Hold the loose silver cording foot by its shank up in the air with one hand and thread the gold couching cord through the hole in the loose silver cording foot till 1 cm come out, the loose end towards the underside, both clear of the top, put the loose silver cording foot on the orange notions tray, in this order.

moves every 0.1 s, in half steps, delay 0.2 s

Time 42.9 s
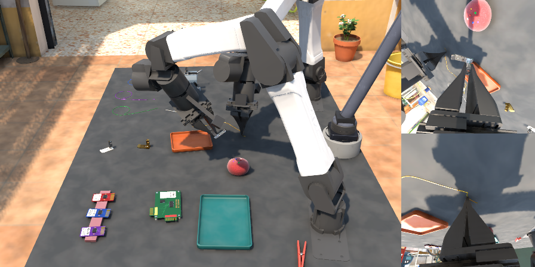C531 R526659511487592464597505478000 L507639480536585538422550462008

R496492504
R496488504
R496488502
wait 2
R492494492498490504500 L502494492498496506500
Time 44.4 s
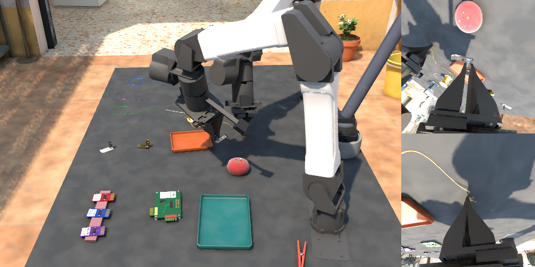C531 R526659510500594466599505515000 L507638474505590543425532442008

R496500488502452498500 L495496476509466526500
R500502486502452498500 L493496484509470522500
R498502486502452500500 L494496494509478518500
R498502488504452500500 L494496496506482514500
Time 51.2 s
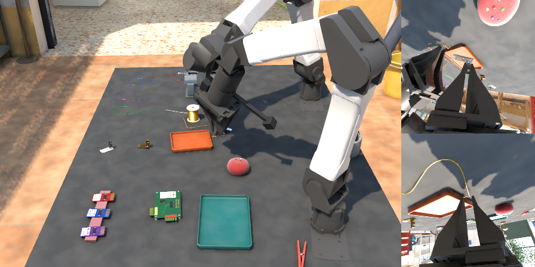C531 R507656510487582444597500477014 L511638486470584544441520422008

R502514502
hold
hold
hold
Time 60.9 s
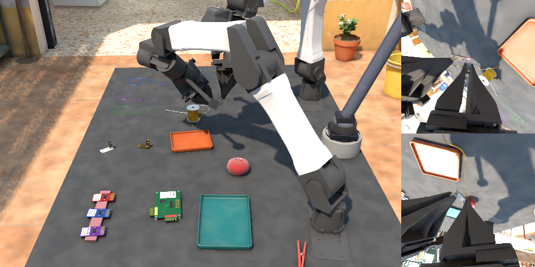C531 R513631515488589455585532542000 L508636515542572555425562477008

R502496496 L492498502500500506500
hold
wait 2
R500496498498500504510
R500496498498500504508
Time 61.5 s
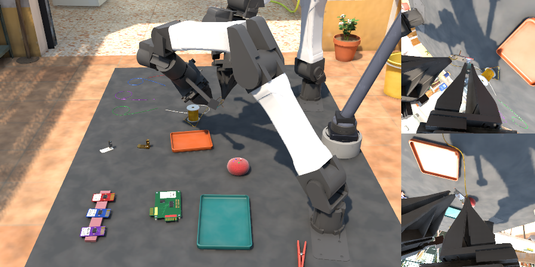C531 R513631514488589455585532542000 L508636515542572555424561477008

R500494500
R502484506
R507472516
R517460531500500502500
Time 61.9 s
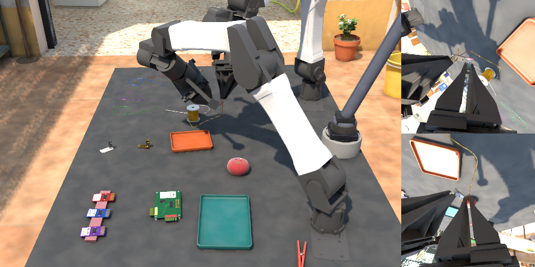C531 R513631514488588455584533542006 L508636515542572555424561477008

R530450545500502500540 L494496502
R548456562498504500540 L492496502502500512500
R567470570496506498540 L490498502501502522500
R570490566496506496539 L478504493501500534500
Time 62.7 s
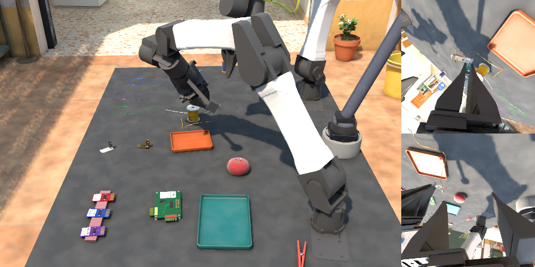C531 R526624529487588455587532538075 L504638514530578555416549477008

L453540482504502552500
L463536483504500546500
L472526487503500540500
L482514493503500532500
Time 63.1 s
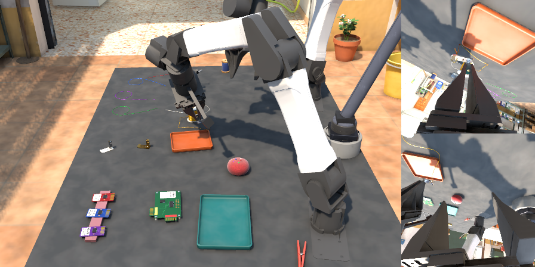C531 R528624530488588455587531538075 L495646511505582556405521478008

L490504498503502524500
L496498500503502516500
hold
hold
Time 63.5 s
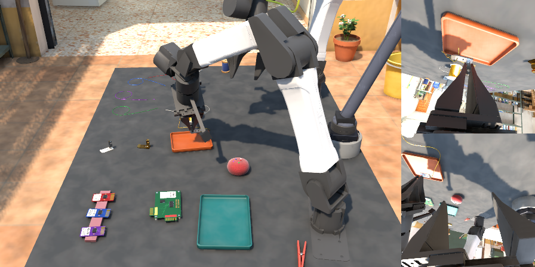C531 R528624530488588455587531538075 L492649509492582557403506477008

hold
L500504504
L500516504
L498518506
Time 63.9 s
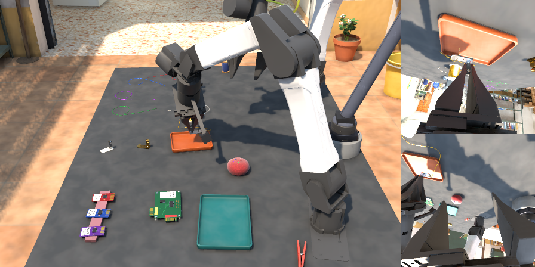C531 R528624530488588455587531538075 L492650509490581557403504477008

L496516510500500502500
L494514512
L494518514
L489516516
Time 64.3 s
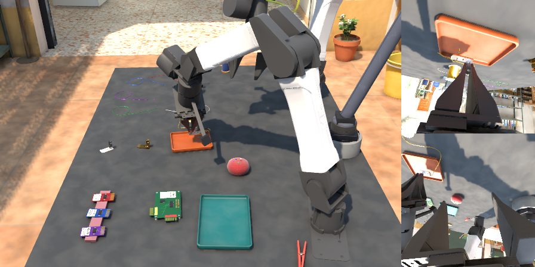C531 R528624530488588455587531538075 L492651510489581558403503477008

L487512520
L485510521
L487512518502498500500
L491516516
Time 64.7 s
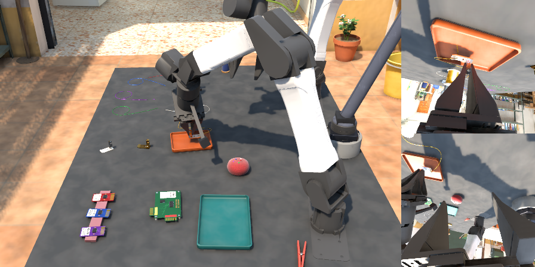C531 R528624530488588455587531538075 L491654511490582557403504478008

L494520514
L494516512
L494512510
hold
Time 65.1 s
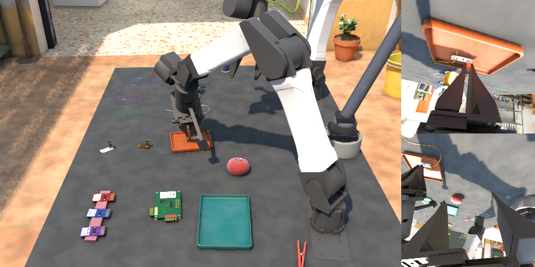C531 R528624530488588455587531538075 L490657513490581558403504477008

L500512506
hold
hold
hold
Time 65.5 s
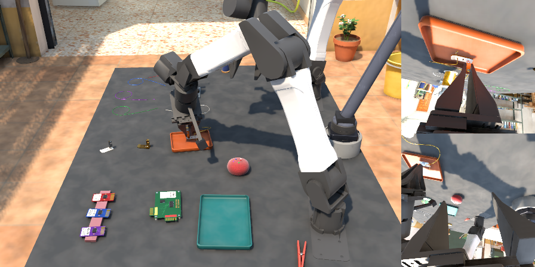C531 R528624530488588455587531538075 L490657513490581558403504477008

hold
hold
hold
L500514504498500498510
L500514504498500498509
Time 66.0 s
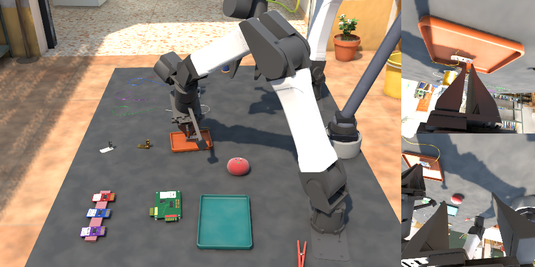C531 R528624530488588455587531538075 L490657513490581558403504477008

hold
L500506506
L500502504
L500492500
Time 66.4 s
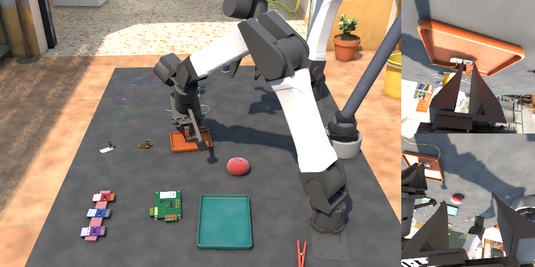C531 R528624530488588455587531538075 L490658513490581558403504477017

L500478496
L502458492
L502434488500500502540
L501406482502500504540
L497394478504500506540
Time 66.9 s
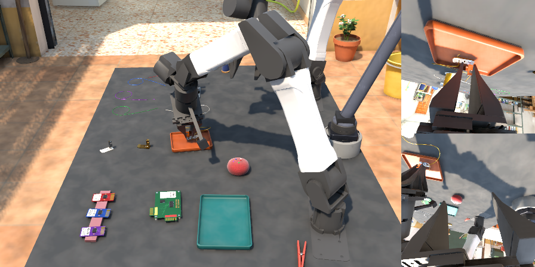C531 R528624530488588455587531538075 L491655511492583556403506476030

L495404478504500504521
L495428482
L498456490
hold
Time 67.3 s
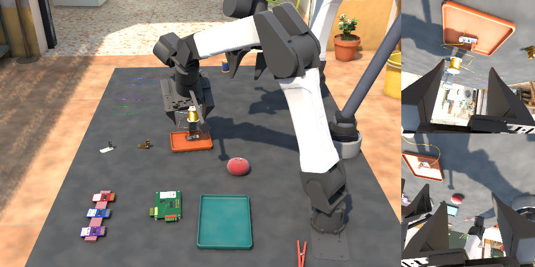C531 R528624530488588455587531538075 L491642508490582556403505476075

hold
hold
hold
hold
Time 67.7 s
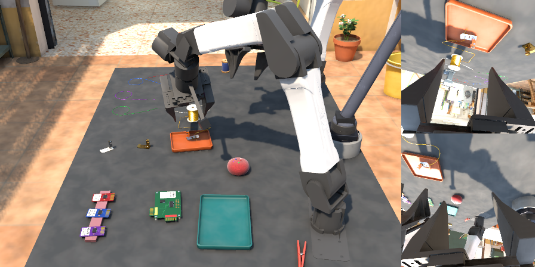C531 R528625530488588455587531538075 L491640507491582556403505476075

hold
hold
hold
hold
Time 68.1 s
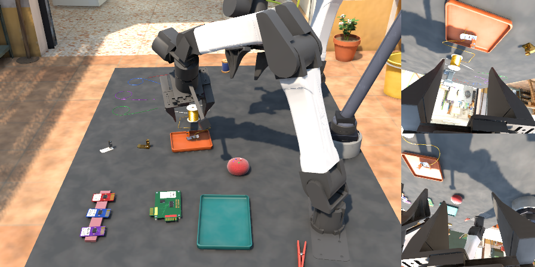C531 R528625530488588455587531538075 L491640507491582556403505476075

hold
hold
hold
hold
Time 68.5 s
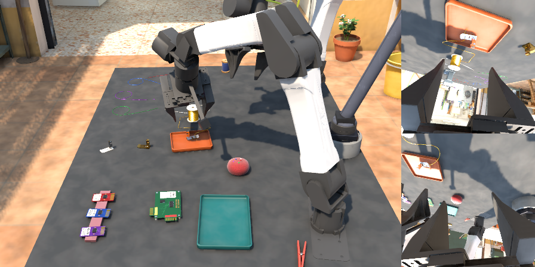C531 R528625530488588455587531538075 L491640507491582556403505476075

done
